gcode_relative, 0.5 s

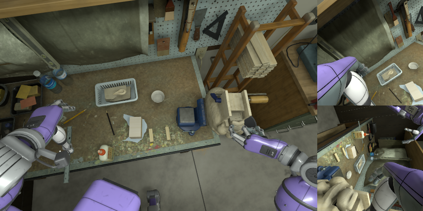R 352 -520 363, 77 -12 -62, 16 99 1, 78, tips 15 0 125, 24 93 126, 6 93 126, -10 40 66. L 418 32 523, 0 0 -100, -100 0 0, 96, tips 15 12 123, 21 -106 124, 4 -106 125, -13 -107 122. Camera 273 -194 983, 34 -5 -94, -17 -98 -1

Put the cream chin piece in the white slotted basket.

T1 G91 G1 X-0.9 Y-1.8 Z-0.2 A0.0 B0.0 C0.3 S77.7
